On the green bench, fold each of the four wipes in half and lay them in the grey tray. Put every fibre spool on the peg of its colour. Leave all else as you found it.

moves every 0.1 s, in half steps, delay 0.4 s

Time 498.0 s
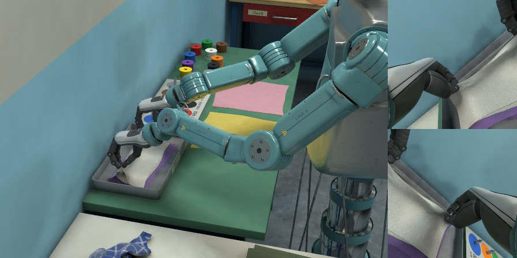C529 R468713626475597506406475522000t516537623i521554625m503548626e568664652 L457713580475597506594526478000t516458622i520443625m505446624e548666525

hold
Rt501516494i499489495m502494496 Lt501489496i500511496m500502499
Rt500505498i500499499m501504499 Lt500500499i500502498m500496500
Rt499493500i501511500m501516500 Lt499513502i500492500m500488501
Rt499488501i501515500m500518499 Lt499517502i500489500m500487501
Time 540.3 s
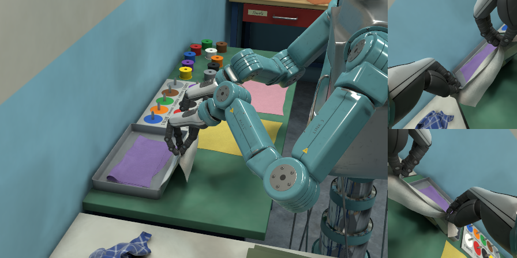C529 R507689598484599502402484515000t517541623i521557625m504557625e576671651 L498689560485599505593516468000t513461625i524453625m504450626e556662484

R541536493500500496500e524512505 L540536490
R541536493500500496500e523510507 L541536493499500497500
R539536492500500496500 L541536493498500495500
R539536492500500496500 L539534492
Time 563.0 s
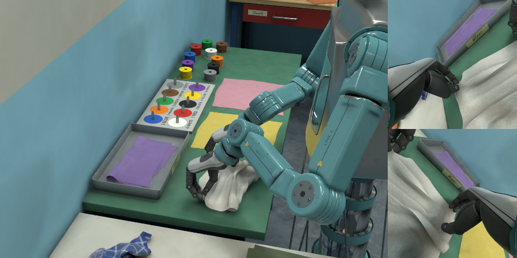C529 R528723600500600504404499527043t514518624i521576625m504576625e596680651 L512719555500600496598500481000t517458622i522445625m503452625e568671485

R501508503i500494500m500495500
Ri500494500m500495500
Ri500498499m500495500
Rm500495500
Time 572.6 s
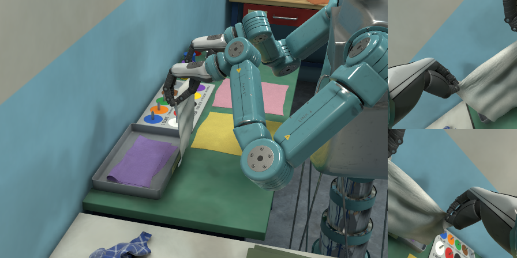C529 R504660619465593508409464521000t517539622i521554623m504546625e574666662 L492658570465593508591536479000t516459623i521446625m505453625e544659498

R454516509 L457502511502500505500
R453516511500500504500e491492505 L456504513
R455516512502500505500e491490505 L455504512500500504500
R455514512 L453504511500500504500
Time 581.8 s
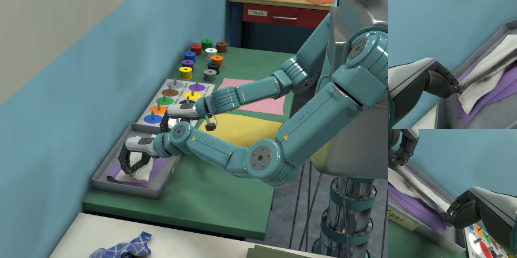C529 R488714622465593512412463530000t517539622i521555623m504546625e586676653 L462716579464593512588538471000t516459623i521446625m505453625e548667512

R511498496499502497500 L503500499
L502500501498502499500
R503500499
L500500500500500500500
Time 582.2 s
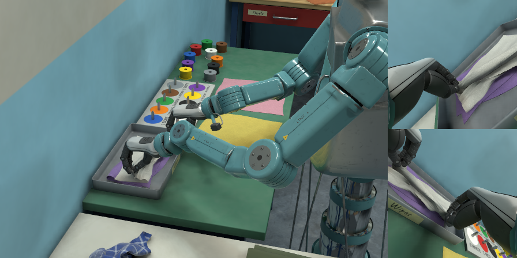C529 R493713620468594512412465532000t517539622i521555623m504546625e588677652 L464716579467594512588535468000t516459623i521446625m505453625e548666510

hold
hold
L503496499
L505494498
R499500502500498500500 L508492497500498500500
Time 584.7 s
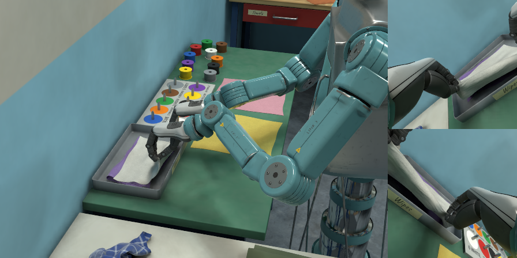C529 R494712621467594508409466522000t517539622i521555623m504546625e590676658 L482702573467594508592534478000t517459623i521446625m505453625e555669499

R494510504 L496532500
R492510503 L496532500
R490510502 L496530500
R488512503501500503500 L488526501501500503500
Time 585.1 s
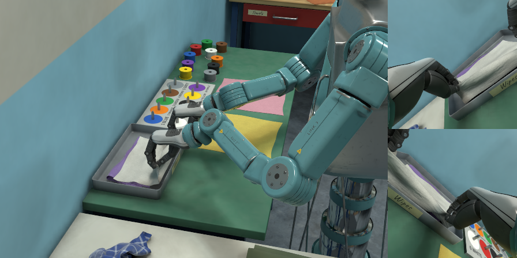C529 R493714621467594508409466522000t517539622i521555623m504546625e590676658 L481708573467594508592534479000t517459623i521446625m505453625e556671500

R482514505502500505500 L480522504502500505500
R480512506502500505500 L474516508502500505500
R480510506500500504500 L472510507500500504500
R480506506500500504500 L471506506500500504500
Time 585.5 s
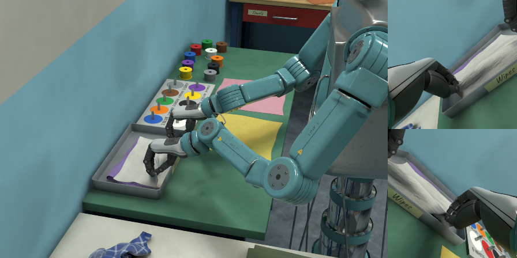C529 R491716622467594508409466522000t517539622i521555623m504546625e589676657 L479715573467594508592534479000t516459623i521446625m505453625e558672502

R480504504 L471504506500500504500
R480502504501500503500 L473502505e484492515
R485502504501500503500 L478502505501500503500e486492511
R488502503501500503500 L482502505501500503500
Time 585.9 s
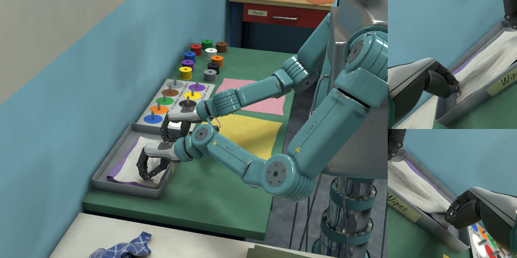C529 R487719623463593509410462522000t518540622i521555623m504546625e587676656 L474718574464593509590537479000t517459623i521446625m505453625e557672506

R490500502 L485502504
R490500502 L488502503
L490502502
R497500501 L495500502501500503500
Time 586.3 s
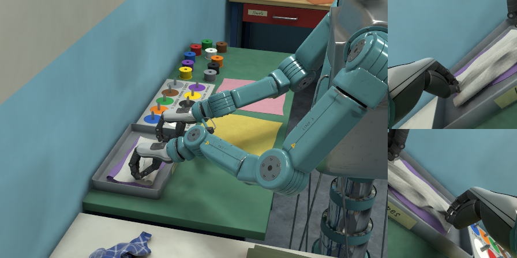C529 R483719624461592509411460521000t518540622i521555623m504546625e585675654 L468718576461592509589540479000t517459623i521446625m505453625e554671509

hold
L500500500500500500500
hold
hold
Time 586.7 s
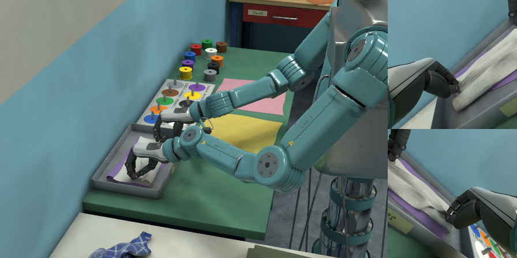C529 R481719624461592509411460521000t518540622i521555623m504546625e584675654 L466719576461592509589540479000t517459623i521446625m505453625e553670511

R500500500501500498500 L500500500499500497500
R498500499498500495500 L500500500499500493500
R497500501496500489500 L498498499496500489500
R496500503496500485500e481488509 L496500500496500485500
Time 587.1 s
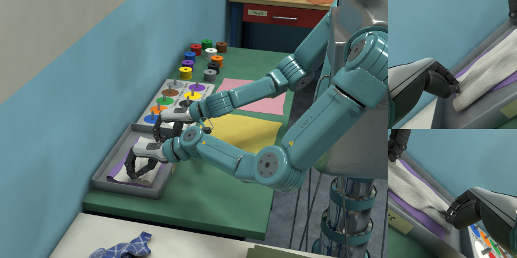C529 R481719624461592509411460521000t518540622i521555623m504546625e584675654 L466719577460591510589541479000t517459623i521446625m505453625e553670511

R496500503497500483500 L496500500495500482500
R495498502497500483500 L495498502495500482500
R496498500495500482500 L496498500495500482500
R497498501495500482500 L497500501495500482500
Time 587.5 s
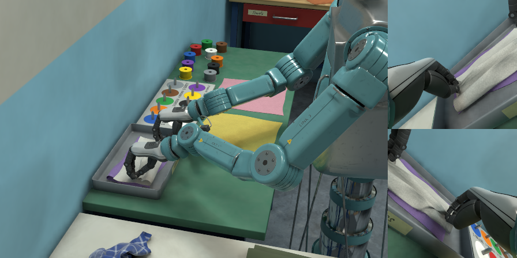C529 R481719624466594508409465522000t518540622i521555623m504546625e583674654 L466719576466594508591535479000t517459623i521446625m505453625e551669512

R496498503495500482500 L497498501495500482500
R497500501496500480500 L496498500495500482500
R496500500498500481500 L495500502496500480500
R496500500497498483500 L495500502498500481500
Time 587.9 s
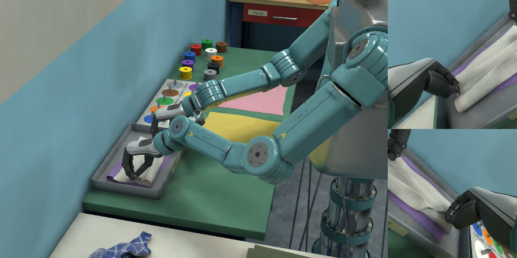C529 R481719624478597505405478523000t518540622i521555623m504546625e578671655 L465719576478598505595522478000t517459623i521446625m505453625e547666513

R495498502494500484500 L496498500497500483500
R496498503496500485500 L497498501496500485500
R498498499497500488500 L497498501497500488500
R500500500498500490500 L498500499498500490500
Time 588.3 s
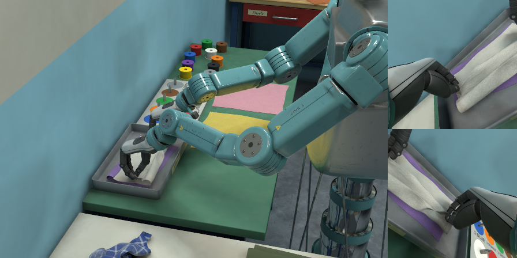C529 R481719624492600503403491523000t518540622i521555623m504546625e573668654 L465719577492600502597508477000t517459623i521446625m505453625e543662517

hold
hold
Li499514494
hold
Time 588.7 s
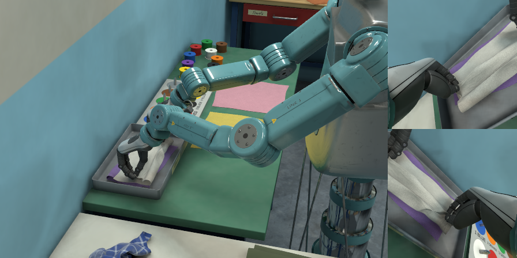C529 R480719624502600500403502523000t518540622i521555623m504546625e569665652 L465719577502600500597498477000t517458623i521446625m505453625e540659520

hold
R500498500 L499498502
R500494500501500503500 L499496502499500502500
R500488500 L497494501500500504500
R503486499501500503500 L497492501
R503480499500500504500 L495488502502500505500e495494491
R503478499501500507500 L495486502501500507500
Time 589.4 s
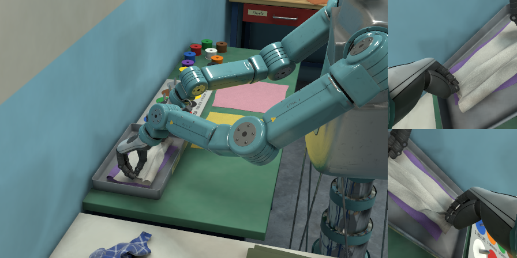C529 R480719624503600499403503523000t518540622i521555623m504546625e569665652 L465718577504600499597496477000t517458623i521446625m505453625e539658521

R501476498501500507500 L495486502501502507500
R503476499502500505500 L495484502501502507500
R500474500502500505500 L492484503502500505500
R496474498502500505500 L489486504502500505500
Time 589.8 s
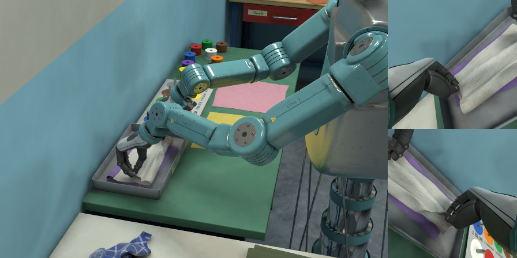C529 R481716624500600500403500523000t518540622i521555623m504546625e570665653 L464717577500600500597500477000t517458623i521446625m505453625e539658520

R494476499502500505500e496492509 L487484505502500505500
R491476500502500505500 L487484505502500505500
R490478502500500504500 L487486505502500505500
R490482502500500504500 L488488503500500504500
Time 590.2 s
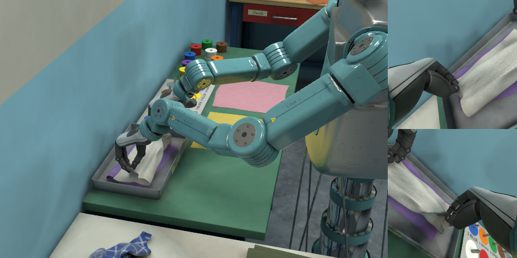C529 R481710624495600501403495523000t518540622i521555623m504546625e571666655 L463713578496600501597504477000t517459623i521446625m505453625e538657518

R495492502 L493496501500500504500
R497504501 L497506501
R502516501 L503516499
R503524499 L505518498
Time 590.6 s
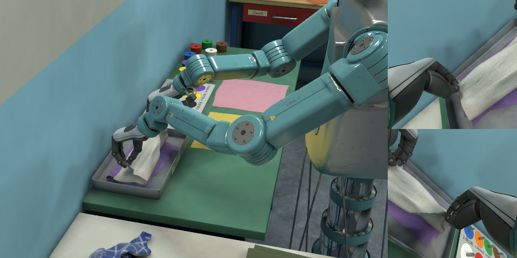C529 R479705624492600502403491523000t518540622i521555623m504546625e570664656 L460710579492600502597509477000t517459623i521446625m505453625e538656519

R504528500 L508518497499500497500
R503526499 L509516495
R502526501499500497500 L509516495
R500526500 L508516497499500497500
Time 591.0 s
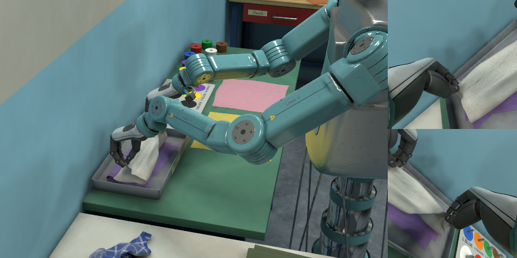C529 R478705625490600502403490523000t518540622i521555623m504546625e570664656 L459711579490599502597511477000t517459623i521446625m505453625e538657520

R497524501499500497500 L507514499500500496500
R496522503499500497500 L505512498500500496500
R495518502499500497500 L504510497
R495516502499500497500 L503508499499500497500
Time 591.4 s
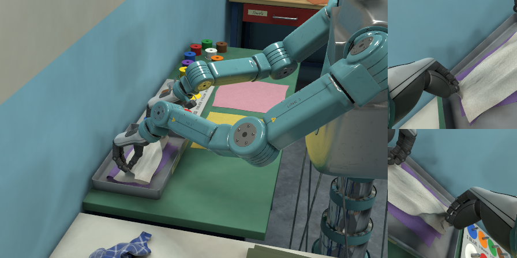C529 R479711625491600502403491523000t518540622i521555623m504546625e571666655 L461714578491600502597509477000t517459623i521446625m505453625e539658519

R495512502499500497500 L503506499
R497508501
L500502500
R500502500
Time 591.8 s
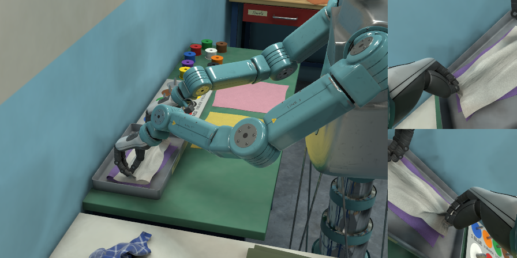C529 R478716625493600501403493523000t518540622i521555623m504546625e570666653 L462717578494600502597507477000t517459623i521446625m505453625e539658520

L500500500
hold
hold
R500494500 L500494500
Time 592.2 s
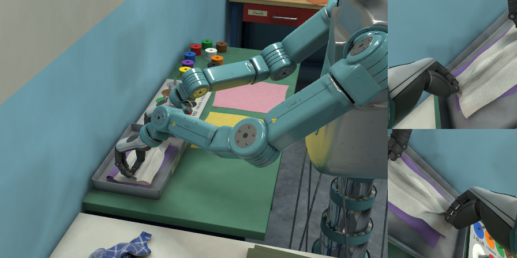C529 R478718625495600501403494523000t518540622i521555623m504546625e570665652 L462718577494600501597506477000t517459623i521446625m505453625e540659520

R497488501 L498486499
R496482503502500501500 L497480501
R496478500501500503500 L497476501501500503500
R496474500501500503500 L497470501
R495470502501500503500 L496464500501500503500
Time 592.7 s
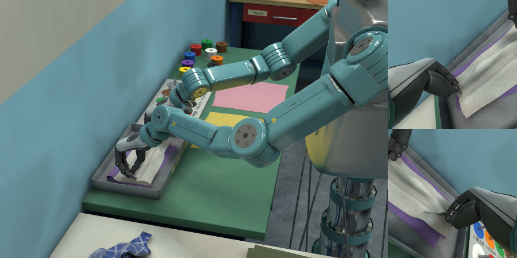C529 R478717625494600501403494523000t518540622i521555623m504546625e570665652 L462717578494600501597506477000t517459623i521446625m505453625e540659520

R492464503501500503500 L496458500501500503500
R492460503500500504500 L496454500500500504500
R492456503502500505500 L495448502500500504500
R490452502502500505500 L493442501502500505500
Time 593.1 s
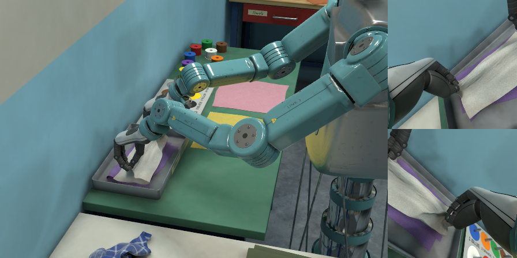C529 R477712625493600502403493523000t518540622i521555623m504546625e569664653 L461711578493600502597507477000t517459623i521446625m505453625e539658518

R488448501502500505500e486482511 L493438501502500505500e486480487
R488444501502500505500 L493436501502500505500
R490444502502500505500 L495432502500500504500
R490444502502500505500 L496432503500500504500
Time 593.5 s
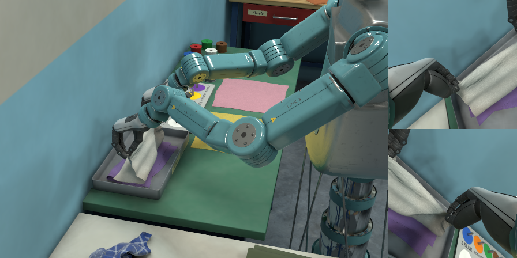C529 R475703626490599503403489523000t518540622i521555623m504546625e568663655 L460701578490599502597511477000t517459623i521446625m505453625e538656516

R490442502502500505500 L495432502502500505500
R491444500502500505500 L496434500502500505500
R494446499502500505500 L498434499501500507500
R501448498500500504500 L505438498
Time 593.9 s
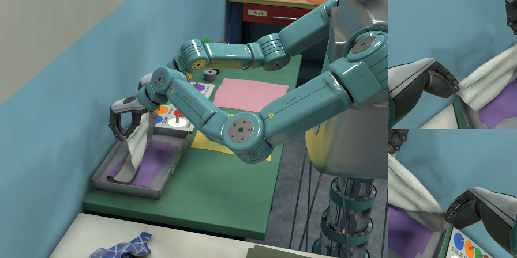C529 R472692626485599504404485523000t518540622i521555623m504546625e565660657 L459687578486599503596515477000t517459623i521446625m505453625e535652514

R517456492 L521448492501500503500
R534466485501500503500 L538460485e501496470
R547474480 L552470478e504500462
R555476477 L558474476
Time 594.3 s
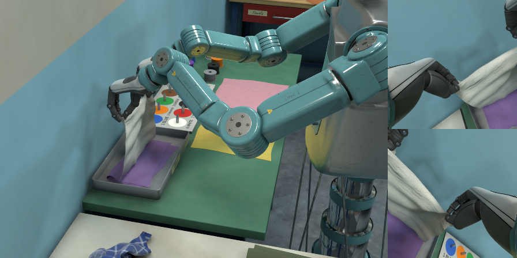C529 R471680626482598505404481522000t518540622i521555623m504546625e563657657 L458673578481598504595519477000t517459623i521446625m505453625e532648513

R558482476e512510508 L559480477
R558488474499500497500 L560486475
R560494475 L561494474
R563500474499500497500 L561498474499500497500
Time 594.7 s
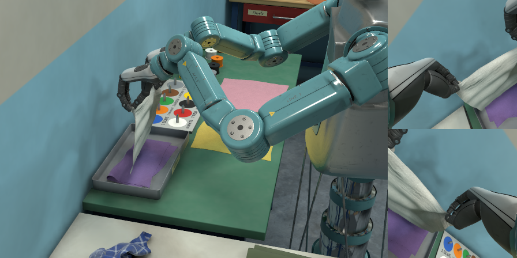C529 R478672623480598505405479522000t518540622i521555623m504546625e564657659 L467664575480598505595520477000t517459623i521446625m505453625e532647507

R563502474500500496500 L563502474
R563502474 L563502474497500496500
R561502474 L561502474
R562504472499500497500 L560502475500500496500e516504470
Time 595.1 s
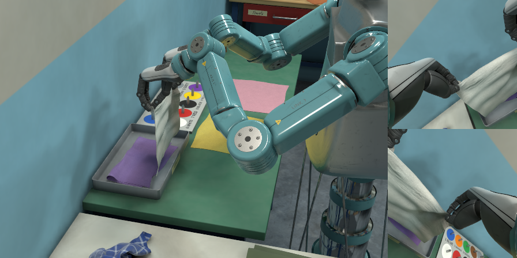C529 R491670618480598505405480522000t518540622i521555623m504546625e567660660 L480662569480598505595520477000t517459623i521446625m505453625e536649499

R561506474500500496500 L562506476500500496500e518504471
R559510477500500496500 L561512478498500495500e521508474
R560520482499500493500 L558522481498500495500e524512478
R558528485499500493500 L556530484499500493500
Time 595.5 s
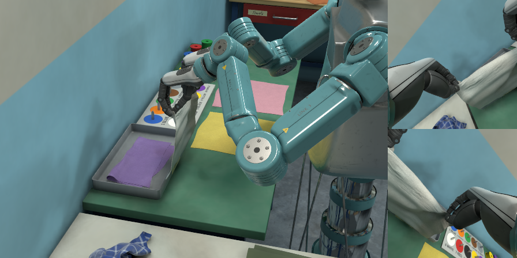C529 R505670612482598504404481522000t518540622i521555623m504546625e571664658 L493662564482598504596519477000t517459623i521446625m505453625e540652493

R555532486499500493500e524518500 L556534484497500492500
R551532486499500493500 L552536484497500492500
R536538490499500493500 L536542490498500495500
R518544495 L515548496
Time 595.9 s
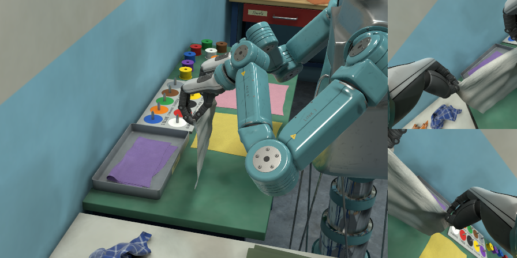C529 R518674608486599504404485522000t518540622i521555623m504546625e575668656 L506666559485599504596515477000t517459623i521446625m505453625e545653487

R489546504 L490550502
R465544508499500502500 L465546508
R451540510501500503500 L450540512501500503500
R445536514501500503500 L445534514
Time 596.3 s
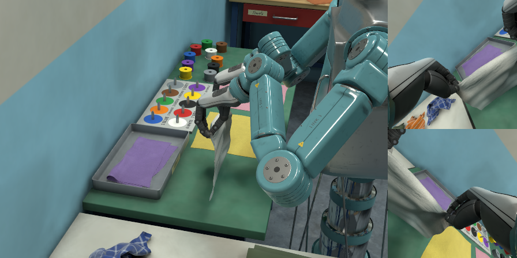C529 R527681605490599503403489523000t518540622i521555623m504546625e580672656 L516674557489599502597511477000t517459623i521446625m505453625e550657483

R442532515500500504500 L445528514501500503500
R442528515500500504500e489490510 L443524513502500505500e488498512
R444518516500500504500e483486508 L443518513
R445510514500500504500e481486502 L443510513501500503500
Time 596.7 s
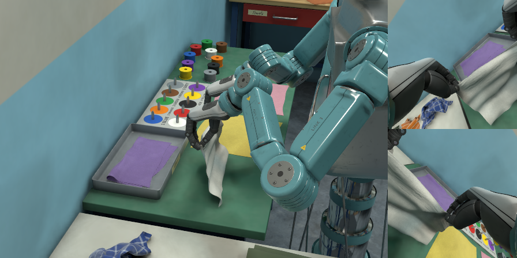C529 R520690607489599504403489522000t518540622i521555623m504546625e583673658 L508683559489599502597511477000t517459623i521446625m505453625e553659483

R449506514 L449506514501500503500
R452504513501500503500 L454504514
R457504511 L457504511500500504500
R463504509501500503500 L463504509
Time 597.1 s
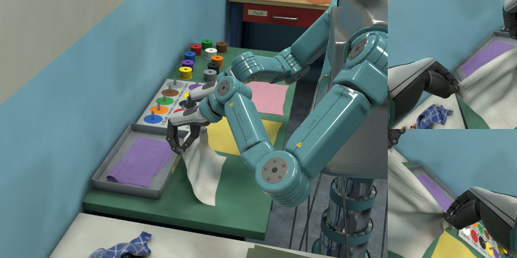C529 R509695610487599504404486523000t518540622i521555623m504546625e581671660 L497688561487599503596514477000t517459623i521446625m505453625e551659486

R470504508 L470504508501500503500
R475502506499500502500 L475502506
R480502506 L480502506
R485502504499500502500 L485502504
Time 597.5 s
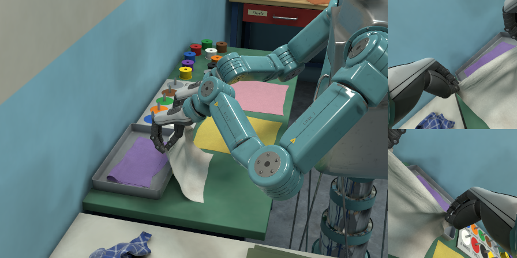C529 R497697613485599504404485523000t518540622i521555623m504546625e577669659 L486689564485599503596516477000t517459623i521446625m505453625e547659490

R492502503 L490500502
L497500501501500503500
L500500500
L501500498500500500500
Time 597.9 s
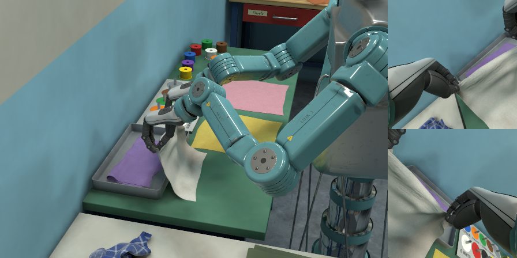C529 R492697614484599504404484523000t518540622i521555623m504546625e575668658 L481690565484599503596516477000t517459623i521446625m505453625e545658493

R500500500
L500500500
hold
hold
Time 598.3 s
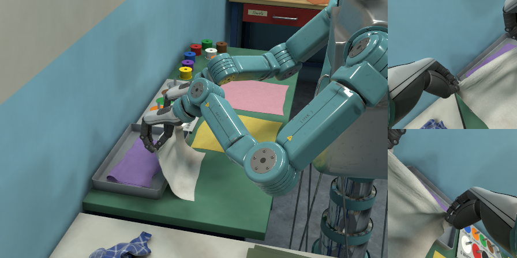C529 R492697614484599504404483523000t518540622i521555623m504546625e574667658 L480690566483599504596517477000t517459623i521446625m505453625e545658494

hold
R500504500 L500506500
R500508500 L498512499
R500516500 L497522501
R500520500501498503500 L497528501
R499522502 L497532501
R499522502 L496534500
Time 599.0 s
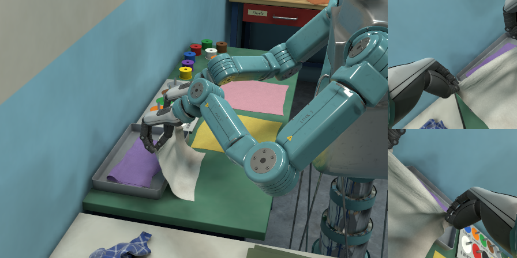C529 R492698614484599504404483523000t518540622i521555623m504546625e575667658 L480691566483599504596517478000t517459623i521446625m505453625e545658494

R499524502 L496534500
R500524500 L497534501
R503524499 L497534501
R505524498e504504502 L497534501e504506502
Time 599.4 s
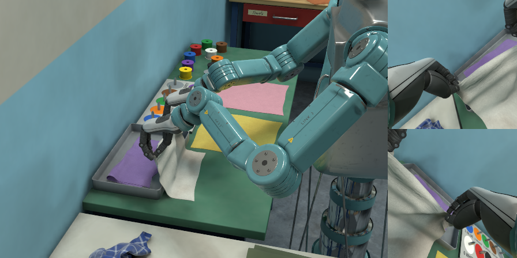C529 R491702614483598504404482522000t518540622i521555623m504546625e576669658 L479696566483599504596517478000t517459623i521446625m505453625e547660494

R505524498e504504502 L497534501e504506502
R507524499e506504501 L498534499e505506503
R508522497 L500532500
R509522500 L500530500
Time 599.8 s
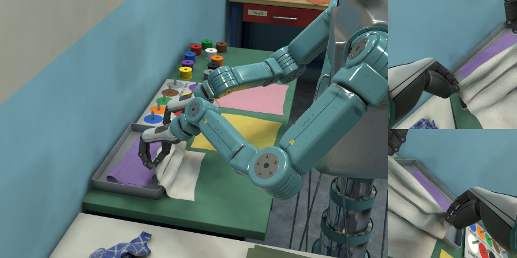C529 R492707614483598504404482522000t518540622i521555623m504546625e577670657 L479704566484599504596517478000t517459623i521446625m505453625e548662496

R507518499 L499524502
R504512500 L498516499
R501504498 L500508500
hold
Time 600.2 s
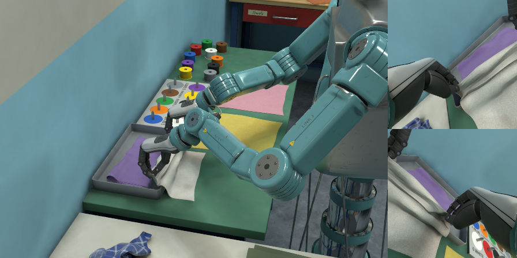C529 R493712614483598504404482522000t518540622i521555623m504546625e579671657 L478711566484599504596517478000t517459623i521446625m505453625e549664496

R500500500
hold
Li499513494
Rt499503499i500500501m500501499 Lt500490496i500508496m499501498
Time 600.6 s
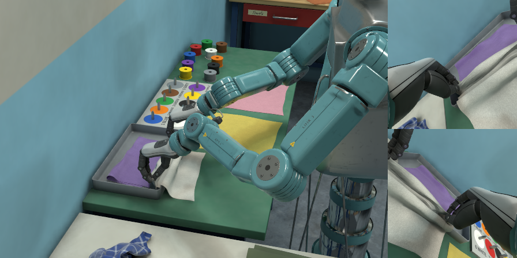C529 R494714614483598504404482522000t518540622i521555623m504546625e580671657 L478714566483599504596517478000t517459623i521446625m505453625e550665497

Rt498496502i500505502m500511501 Lt499503500i500497499m499490500
Rt498490502i500509502m500513500 Lt499511501i500491500m499484501
Rt498489503m500514501 Lt498514502i500490500m500485500
Ri500505501m500510501
Rt499492502 Lt500504501i500497501
Rt499492501
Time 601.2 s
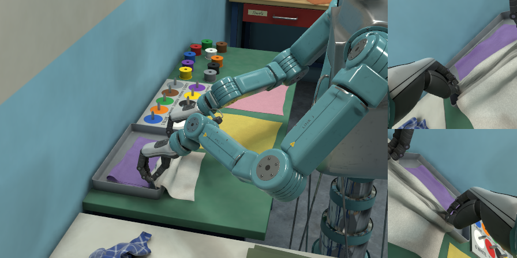C529 R494714614483598504404482522001t517538622i521558624m504552625e580671657 L478714566483599504596517478000t516460623i521444625m504447625e550665497

R503502499t498491502 Li500501500
R503496499t498490502 L501492498
R505488498t498490502 L503484499
R507478499499502497500t499492501 L505474498
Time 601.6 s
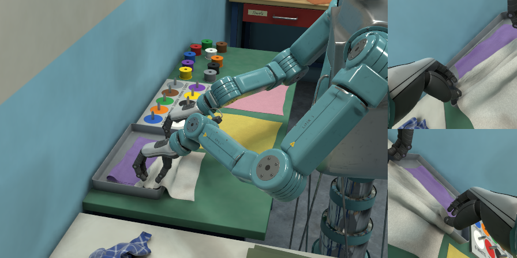C529 R494714614482598504404482522015t516534623i521564626m504564626e580671657 L478714566483599504596517478021t515471625i521435626m504435625e550665497

R510470498500502496500t501501500 L511468496499500497500
R516470494500500496500t501504500 L520470494
R525476494499500497500t501505499 L530474492499500497500
R532482493497500496500 L536480490500500496500
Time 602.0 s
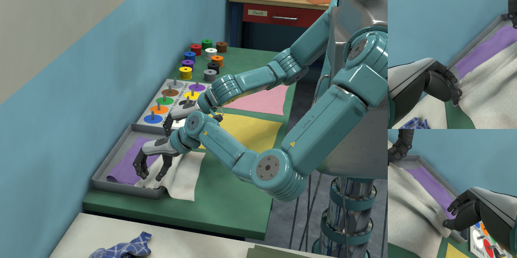C529 R494712614483598504404482522024t514525625i521564626m504564626e580671657 L479712566483599504596517477021t515471625i521436625m504435625e550664497

R533484491 L538484489500500496500
R533490491500500496500 L540490490497500496500
R534496494 L538494489
R532504493 L538506489499500497500e515500478
